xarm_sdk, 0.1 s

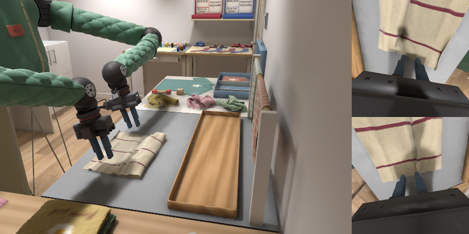R 563 -327 56, 26 -2 -97, 96 -14 26, 25. L 591 -86 57, 29 -4 -96, -95 12 -29, 25. Base. Camera 875 -1063 494, -11 92 -38, 99 12 -1
right.set_servo_cartesian([562.5, -326.5, 56.0, 165.1, -0.7, 82.1])
right.set_gripper_position(189)
left.set_servo_cartesian([590.9, -85.7, 56.6, -163.1, 0.1, -97.4])
left.set_gripper_position(190)
base.move(0.0, 0.0, 0.0)

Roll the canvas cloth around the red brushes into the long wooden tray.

right.set_servo_cartesian([540.8, -318.2, 57.8, 170.3, -0.4, 82.0])
left.set_servo_cartesian([568.5, -80.9, 57.6, -168.8, -0.2, -97.0])
